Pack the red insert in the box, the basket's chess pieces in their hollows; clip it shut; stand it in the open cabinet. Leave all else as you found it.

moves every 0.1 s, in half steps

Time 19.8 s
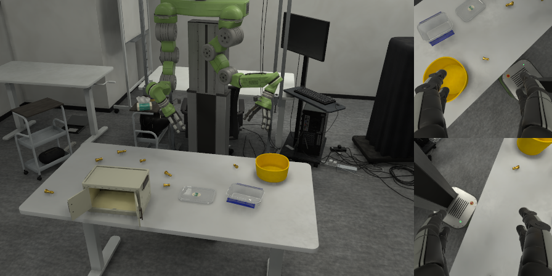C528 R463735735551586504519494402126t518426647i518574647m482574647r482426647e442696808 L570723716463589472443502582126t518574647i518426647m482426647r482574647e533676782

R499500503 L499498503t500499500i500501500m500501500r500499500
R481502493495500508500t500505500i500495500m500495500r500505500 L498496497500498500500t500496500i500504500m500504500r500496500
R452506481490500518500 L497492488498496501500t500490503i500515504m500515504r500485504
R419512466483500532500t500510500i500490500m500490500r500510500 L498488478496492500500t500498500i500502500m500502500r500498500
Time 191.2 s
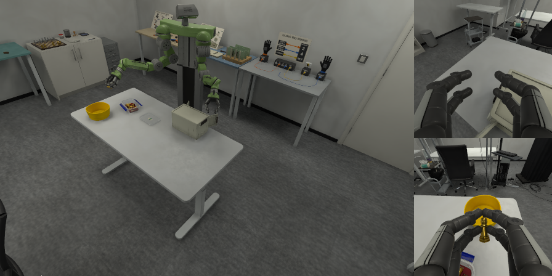C540 R299740710454553429416501555000t518492646i518505646m482513647r482490647e393724796 L523740631492553416401501510040t518528647i518472647m482472647r482528647e510725754

B492440519
B493444518
B493449517
B493453515
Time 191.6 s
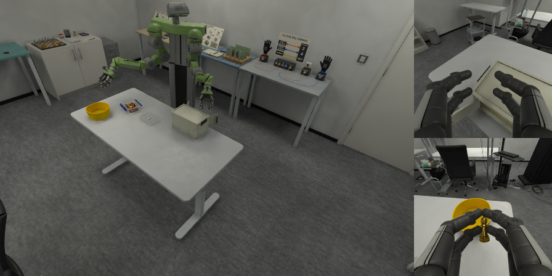C540 R286740712457553427414501551000t518492646i518505646m482513647r482490647e373724803 L513740643496553415400501506040t518528647i518472647m482472647r482528647e492725767

B494458513
B495463511
B495468510
B496474508
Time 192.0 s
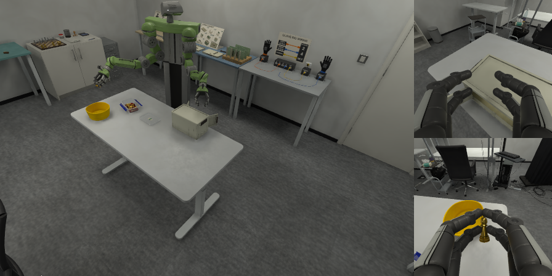C540 R275740713460553425412501548000t518492646i518505646m482513647r482490647e359724807 L504739652498553415400501502040t518528647i518472647m482472647r482528647e479725775

B497479507
B498485505
B499491503
hold
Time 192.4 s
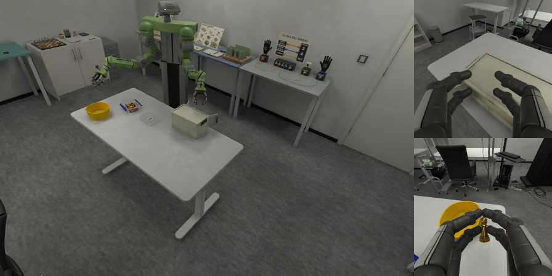C540 R271740714461553425412501547000t518492646i518505646m482513647r482490647e353724809 L501739656500553415400501501040t518528647i518472647m482472647r482528647e474725778

hold
R524504498509484508500e498510496 Le500498500
R543514497522466515500
R560524495532450521500
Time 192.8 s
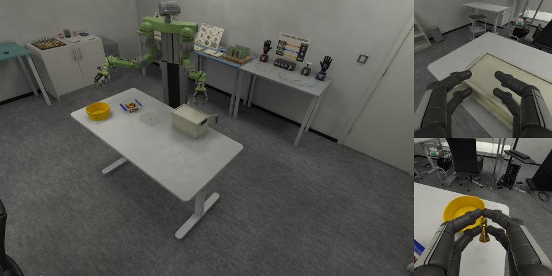C540 R277742713468558425406491533000t518492646i518505646m482513647r482490647e353725809 L501740656500553415400501501040t518528647i518472647m482472647r482528647e473725778

R571530492539438524500
R579534490538430526500
R582534489535426524500
R583534492531424522500
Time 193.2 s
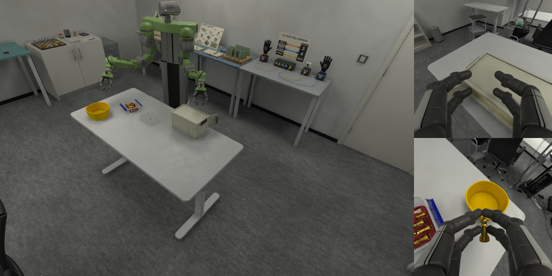C540 R293750711491573432406471481000t518492646i518505646m482513647r482490647e353724806 L501740656500553415400501501040t518528647i518472647m482472647r482528647e473725778

R584534490528420523500
R582534489521418519500
R582534489516418516500
R581534491511416513500
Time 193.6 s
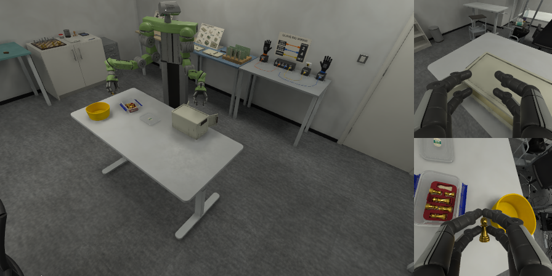C540 R311757709515582445436466431000t518492646i518505646m482513647r482490647e351722801 L501740656500553415400501501040t518528647i518472647m482472647r482528647e473725778

R582534489509414512500
R582536489505414507500
R582536489498414503500
R582536489494416499500
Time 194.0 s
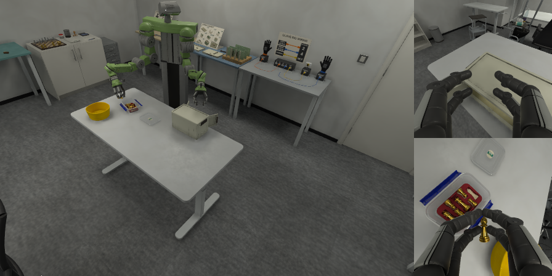C540 R328765707539584463489464407000t518492646i518505646m482513647r482490647e348722793 L501740656500553415400501501040t518528647i518472647m482472647r482528647e473725778

R582536489490416497500
R582536489487418495500
R579534490483420490500
R569530491484432488500
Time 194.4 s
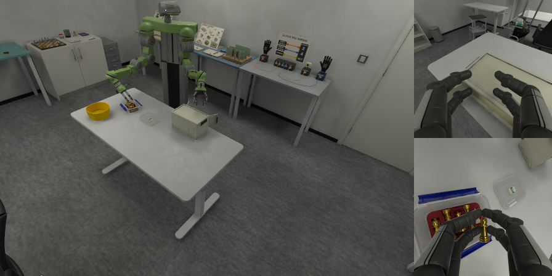C540 R343771705557580481533457416000t518492646i518505646m482513647r482490647e347721784 L501740656500553415400501501040t518528647i518472647m482472647r482528647e473725779

R552522493487448490500
R530512496491470495500
R512502500497488498500
hold
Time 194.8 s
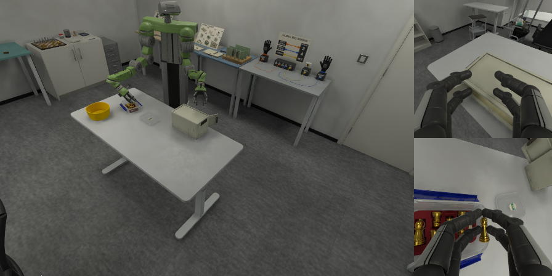C540 R351775704564577492551450430000t518492646i518505646m482513647r482490647e346721778 L501740656500553415400501501040t518528647i518472647m482472647r482528647e473725779

hold
hold
hold
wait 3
R498498503
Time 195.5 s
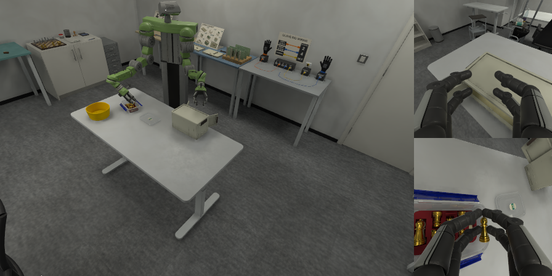C540 R351775704564577492551450430000t518492646i518505646m482513647r482490647e346721778 L501740656500553415400501501040t518528647i518472647m482472647r482528647e473725779

hold
hold
hold
R498516503500496500500 Le499490502
R497536505500494500500
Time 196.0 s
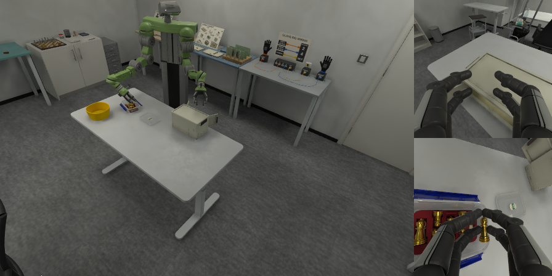C540 R350775704564577492551450430000t518492646i518505646m482513647r482490647e346721777 L501740656500553415400501501040t518528647i518472647m482472647r482528647e473724779

R499552506
R500554504
R498540503
R499522502
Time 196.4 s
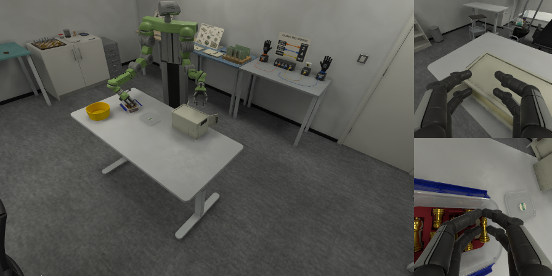C540 R350786705564576494552450431000t518492646i518505646m482513647r482490647e345725776 L501740656500553415400501501040t518528647i518472647m482472647r482528647e473724779

R498508499
hold
Rt500500499i500500499m500496498r500503498
R499500502t500495500i500506500m500500499r500498499
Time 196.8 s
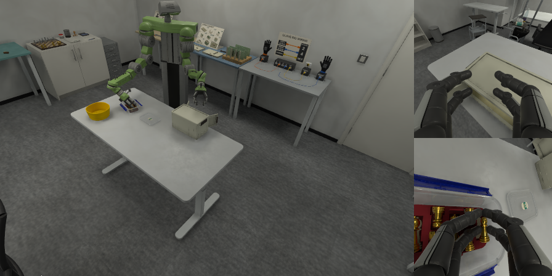C540 R350787705564577493552450431000t518492646i518506646m482513647r482490647e345726776 L501740656500553415400501501040t518528647i518472647m482472647r482528647e473724779

Rt500492501i500510501m500502500r500495500
Rt500493501i500509501m500502500r500494500
Rr500493500
Rr500494501
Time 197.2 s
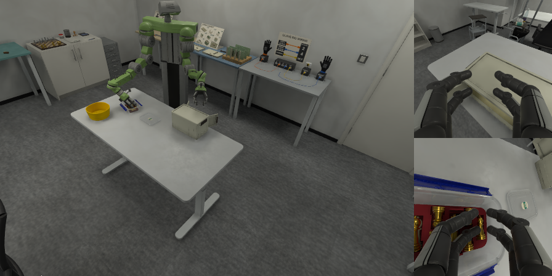C540 R350787704564577493552450431014t518485647i518515647m482515647r482487646e345725776 L501740656500553415400501501040t518528647i518472647m482472647r482528647e473724779

Rr500494501
Rr500494502
Rr500494502
Rr500494502
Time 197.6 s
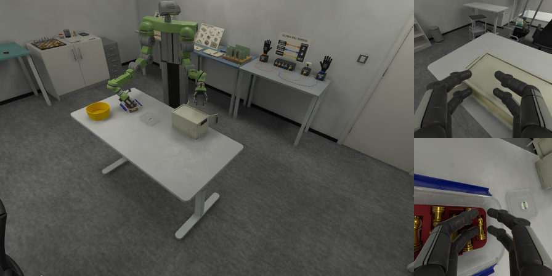C540 R350787704564577493553450431015t518484647i518515647m482516647r482486646e345725776 L501740656500553415400500501040t518528647i518472647m482472647r482528647e473724779

Rr500493502
hold
R501498503
R500488504r500493503
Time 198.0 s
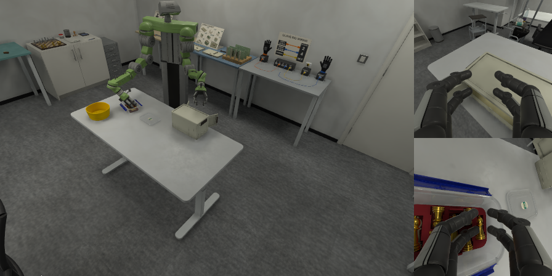C540 R350787704564577493553450431015t518484647i518515647m482516647r482485646e345725776 L501740656500553415400501501040t518528647i518472647m482472647r482528647e473724779

R500470504t500498500i500503500m500503500r500491502
R502444501501502498500r500495501
R509424496502506497500t500498500r500501499
R520426489506518494500t500493500i500507500m500507500r500498499
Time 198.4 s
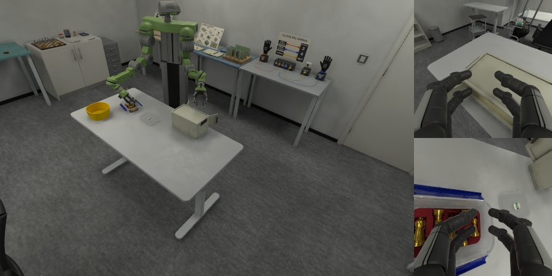C540 R350777704564576492551450430020t518482647i518518647m482518647r482477648e346721777 L501740656500553415400501501040t518528647i518472647m482472647r482528647e473724779

R530436480511528493500t500497500i500502500m500502500r500502499
R537446475514534492500t500493500i500507500m500507500r500496499
R538454473515536490500t500490500i500510500m500510500r500491500
R538464473513536489500t500485500i500515500m500515500r500485500
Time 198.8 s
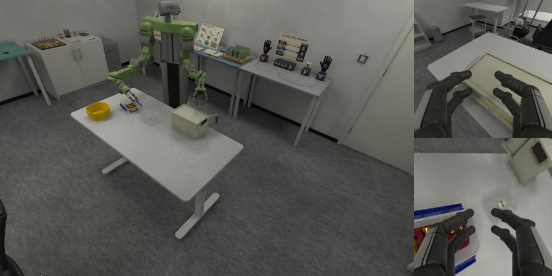C540 R357765699565574484531455416034t518475647i518525647m482525647r482475647e349717779 L501740656500553415400501501040t518528647i518472647m482472647r482528647e473724779

R534476476513534489500t500487500i500513500m500513500r500487500
R534484476512534486500
R534488476512534486500
R537492475512534486500m500502500
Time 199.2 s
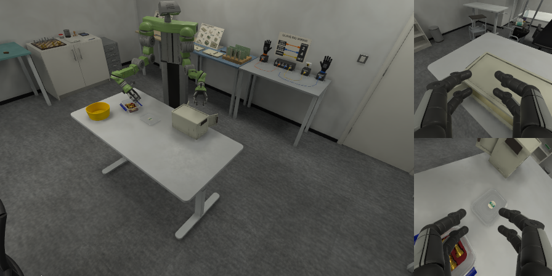C540 R363762694566571476509461408058t518462647i518537647m482537647r482463647e352717780 L501740656500553415400501501040t518528647i518472647m482472647r482528647e473724779

R537496475512534486500i500501500
R537502475513534485500
R535504474513534485500
R535508474513534482500
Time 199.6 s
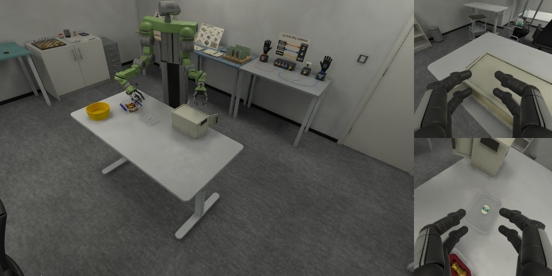C540 R372762687566567466480473406060t518462647i518537647m482538647r482462647e356718782 L501740656500553415400501501040t518528647i518472647m482472647r482528647e473724779

R536512477513532482500
R536520477513532482500
R535526474513532482500
R537538475512532479500
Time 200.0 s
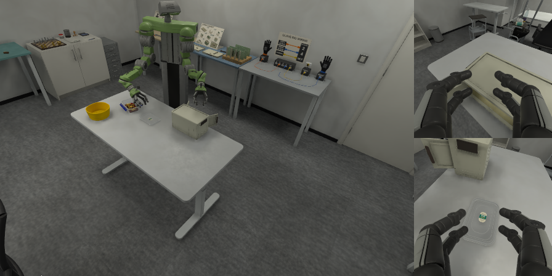C540 R380766681566562457456486411060t518462647i518538647m482538647r482462647e359721782 L501740656500553415400501501040t518528647i518472647m482472647r482528647e473724779

R536544477512530479500
R530542480510526483500
R523532483507520488500
R514520492504512493500
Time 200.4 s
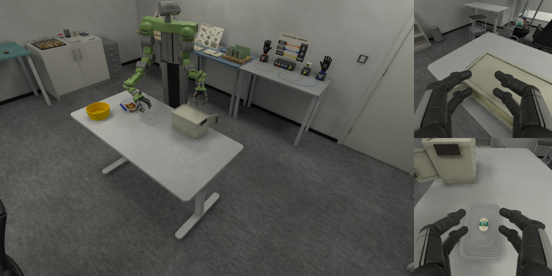C540 R386774676565558450440499420060t518462647i518538647m482538647r482462647e361724782 L501740656500553415400501501040t518528647i518472647m482472647r482528647e473724779

hold
hold
hold
hold
Rt500497500i500504500m500504500r500496500
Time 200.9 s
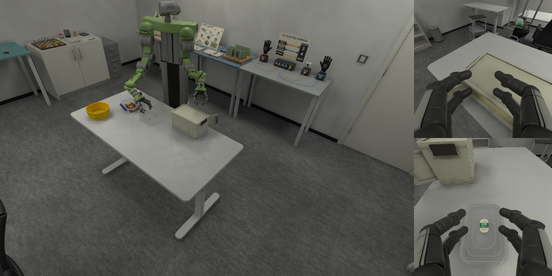C540 R387775676564557449438500421060t518462647i518538647m482538647r482462647e361725782 L501740656500553415400500501040t518528647i518472647m482472647r482528647e473724779

Rt500480500i500520500m500520500r500480500
Rt500457494i500544494m500543494r500456494
Rt500447484i500552487m500552487r500448487
Rt500457480i500547481m500547481r500453481
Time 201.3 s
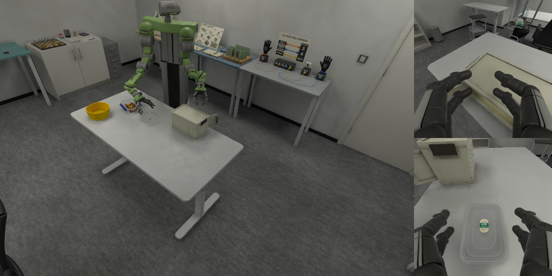C540 R387775676564557449438500421126t518423642i518575644m482574644r482425644e361725782 L501740656500553415400500501040t518528647i518472647m482472647r482528647e473724779

hold
Rt500490492i500513491r500487491
hold
Rt500495495
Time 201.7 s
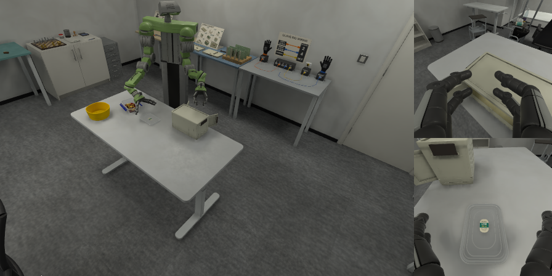C540 R387775676564557449438500421126t518401630i518602629m482602629r482398629e361725782 L501740656500553415400500501040t518528647i518472647m482472647r482528647e473724779

Rt500498497
hold
R503502499t500504503i500494504m500494504r500506504
R509510492t500505505
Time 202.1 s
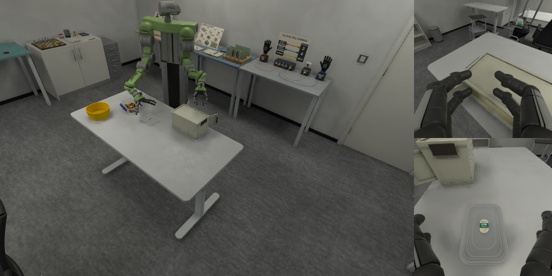C540 R387775676564557449438500421126t518400628i518601629m482601629r482399629e361725782 L501740656500553415400500501040t518528647i518472647m482472647r482528647e473724779

R519522483t500510508i500490506m500489506r500510506
R525530475500502500500t500512510i500488508m500488508r500512508
R526538478t500513510i500488508m500488508r500511508
R517544487t500510507i500490507m500489508r500510507
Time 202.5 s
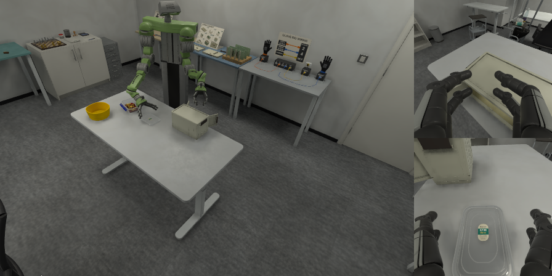C540 R392782671564557449438500422126t518415640i518587639m482587639r482412639e363726777 L501740656500553415400501501040t518528647i518472647m482472647r482528647e473724779

R507548495t500505503i500493504m500494504r500508504
R503546499t500501500i500495502m500496502r500507503
R499538502t500506502i500488505m500489504r500513505
R499524502t500498499i500501500m500499501r500499500
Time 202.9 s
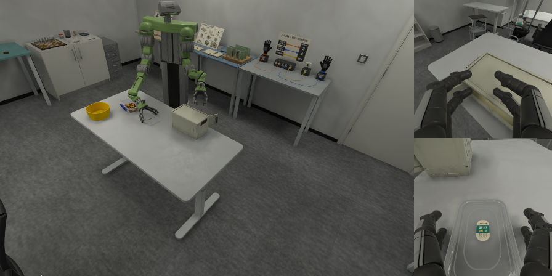C540 R393791670564557449438500422126t518421643i518578643m482578643r482423644e363729774 L501740656500553415400501501040t518528647i518472647m482472647r482528647e473724779

R499512502t500504502i500492504m500491504r500507503
Rt500500501i500502500m500502500r500497500
Rt500499500i500503499m500503499r500497499
Rm500506497r500495498
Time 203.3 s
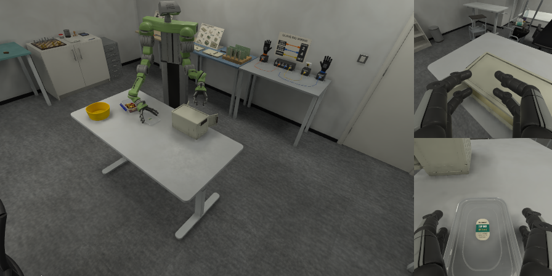C540 R393792670564557449438500422126t518421644i518578644m482578644r482422644e363729774 L501740656500553415400500501040t518528647i518472647m482472647r482528647e473724779

Rt500505503i500496502m500497502r500503502
Rt500512504i500488503m500489503r500510503
Rt500515503i500487503r500513503
Rt500510501m500489502r500511502
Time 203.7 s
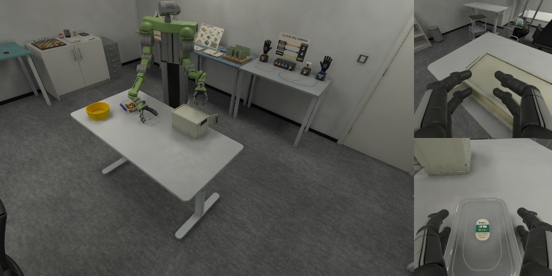C540 R393792670564557449438500422121t518432647i518569646m482572646r482430646e363729774 L501740656500553415400500501040t518528647i518472647m482472647r482528647e473724779

Rt500503500i500494500m500492501
Rt500498500i500495500m500493501r500506500
Rt500499500m500498501r500501500
Rt500501500
Rt500504500
Rt500504500
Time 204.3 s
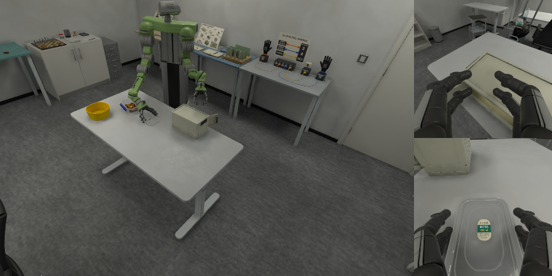C540 R393792670564557449438500422113t518434647i518563646m482570646r482432646e363729774 L501740656500553415400500501040t518528647i518472647m482472647r482528647e473724779

Rt500503501i500493501m500491502r500509502
Rt500508502i500483502m500481504r500519503
Rt500515502i500473501m500470504r500530503
Rt500516502i500474501m500468504r500533503
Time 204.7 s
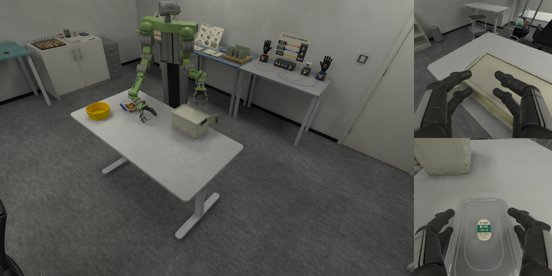C540 R393792670564557449438500422089t518443649i518549648m482568646r482434646e363729774 L501740656500553415400500501040t518528647i518472647m482472647r482528647e473724779

Rt500510501i500484500r500531503
Rt500488497i500523498m500494500r500504500
Rt500485497i500528498m500493500r500505500
Ri500525498m500492500r500506501
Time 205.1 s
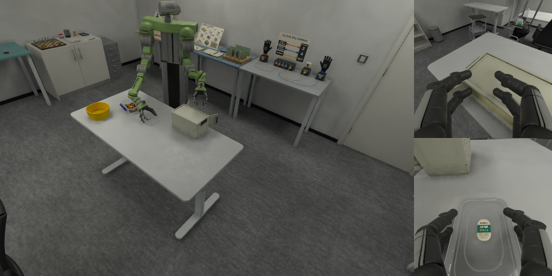C540 R393792670564557449438500422094t518442647i518552648m482568645r482433645e363729774 L501740656500553415400500501040t518528647i518472647m482472647r482528647e473724779

Rm500491501
Rm500489502r500509502
Rr500510502
Rm500488502r500511502
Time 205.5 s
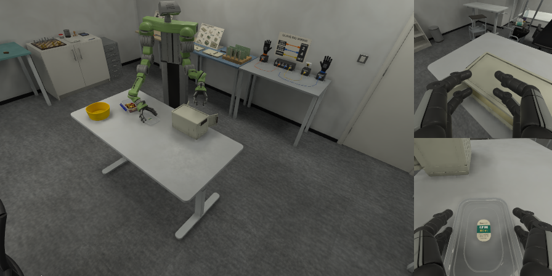C540 R393792670564557449438500422108t518438646i518562647m482568645r482432645e363729774 L501740656500553415400500501040t518528647i518472647m482472647r482528647e473724779

Rm500487503r500512503
Rm500485503r500513503
Rr500514503
Rm500484503r500515503
Rm500483503r500516503
R498494503m500482504r500517503
R498482503m500481504r500518504
R497458505m500480504r500519504
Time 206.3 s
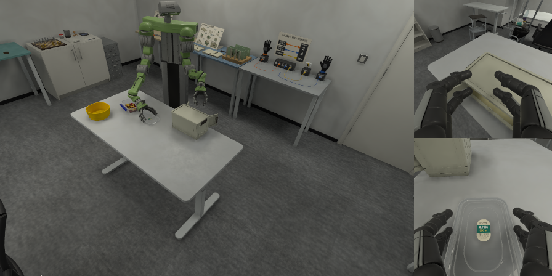C540 R393790670564557449438500422109t518438646i518562647m482567645r482432645e363729775 L501740656500553415400500501040t518528647i518472647m482472647r482528647e473724779

R492434509m500479504r500520504
R485416514500502500500r500521503
R475402520m500478503r500522503
R464398530500504500500m500477503r500523503
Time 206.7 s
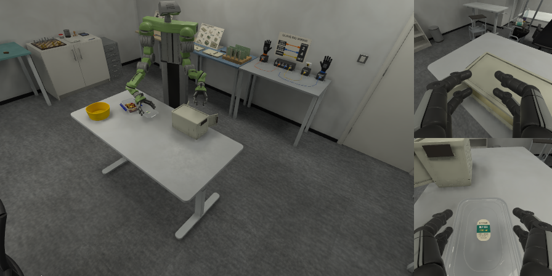C540 R389772673563557448436500423109t518438646i518562647m482567646r482433646e363725780 L501740656499553415400500501040t518528647i518472647m482472647r482528647e473724779

R453402538498504499500r500524503
R440424549499506497500m500476503r500525503
R424456560501508498500m500475503r500526503
R413484572501510498500m500474503r500527503e489518560 Le501498498
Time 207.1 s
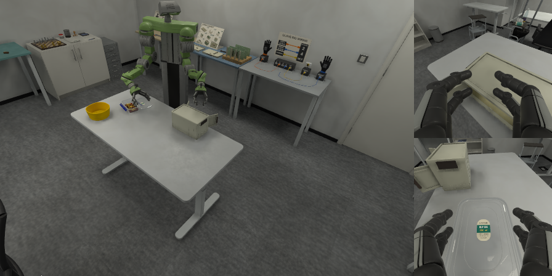C540 R376760684560557444432500427109t518438646i518562647m482567646r482433646e361722791 L501740656499553415400500501040t518528647i518472647m482472647r482528647e473724779

R411496576501510498500m500473503r500528503
R410500578500510500500r500529503
R409500575500510500500m500472503
R410510573500510500500m500471503r500530503
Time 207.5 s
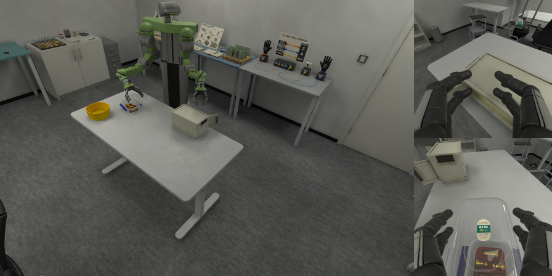C540 R357760699556557439426500432109t518438646i518562647m482567646r482433646e360724803 L501740656499553415400500501040t518528647i518472647m482472647r482528647e473723779

R415528569500510500500m500470502r500531503
R426544561500510500500m500469502r500532502
R443550548500508500500r500533502
R463540532m500468502r500534502
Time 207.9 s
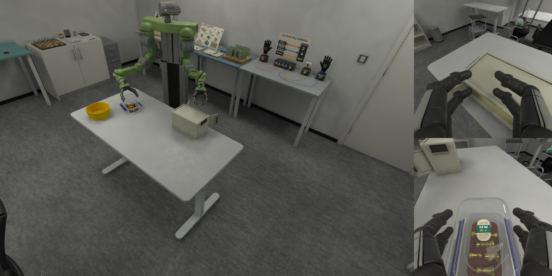C540 R343768709552557436422500437109t518438646i518562647m482567646r482433646e359726809 L501740656499553415400500501040t518528647i518472647m482472647r482528647e473723779

R484524516m500467502r500535502
Rm500466502r500535502
R499500502m500465502r500536502
Rr500537502
Rm500464502
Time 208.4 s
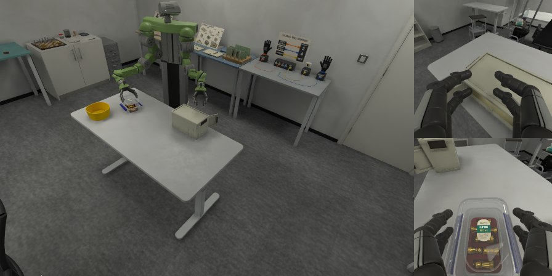C540 R342770710552557436422500437109t518438646i518562647m482567646r482433646e359727810 L501740656500553415400501501040t518528647i518472647m482472647r482528647e473723779

Rm500463501r500538501
Rm500462501r500539501
Rm500461501r500540501
R502504501 Le498488503
R503518499m500460501r500541501
R503530499502500501500r500542501
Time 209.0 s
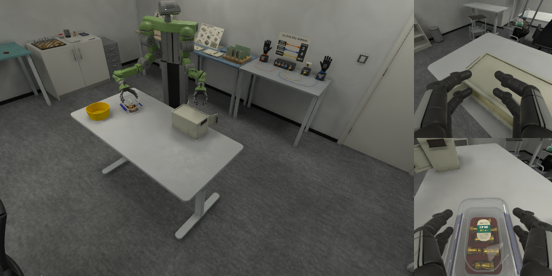C540 R342772710552557436422500437109t518438646i518562647m482567646r482434646e359727809 L501740656500553415400501501040t518528647i518472647m482472647r482528647e473722779

R503540499m500459501r500543501
R500534500
R500526500m500458501r500544501
R501516503500502500500
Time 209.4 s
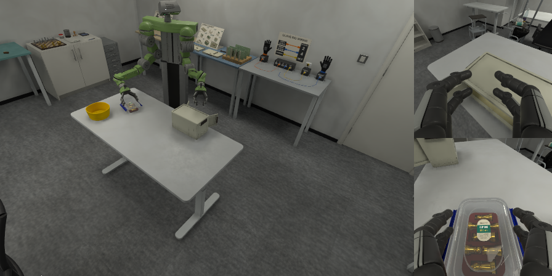C540 R342779710551557436422500437109t518438646i518562647m482566646r482433646e358729808 L501740656500553415400501501040t518528647i518472647m482472647r482528647e473722779

R501510503m500457501r500545501
R501510503m500456501
Rr500546501
hold
Rm500455500
hold
Rm500454500
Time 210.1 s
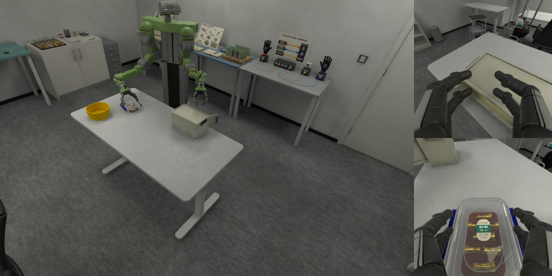C540 R342779710551558436422500438109t518438646i518562647m482566646r482433646e358729808 L501740656500553415400500501040t518528647i518472647m482472647r482528647e473722779

hold
R499500502500500500500
hold
hold
hold
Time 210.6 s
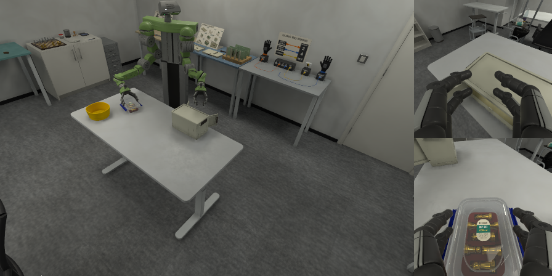C540 R342779710551558436422500438109t518438646i518562647m482566646r482433646e358729808 L501740656500553415400500501040t518528647i518472647m482472647r482528647e473722779

R499500502
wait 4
R499500502
hold
hold
Rt500497500i500503500m500457502r500545502
Rt500492500i500509500m500462506r500539506
Rt500488500i500514499m500471508r500531508
Rt500490499i500512498m500475508r500527508
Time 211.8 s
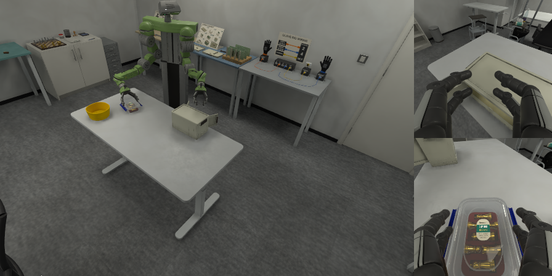C540 R342779710551558436422500438125t518430646i518571646m482566648r482432647e358729809 L501740656500553415400501501040t518528647i518472647m482472647r482528647e473722779

Rt500492498i500507498m500478506r500525507
R503502499m500480505r500523506
Rm500482504r500522505
Rm500485503r500520504
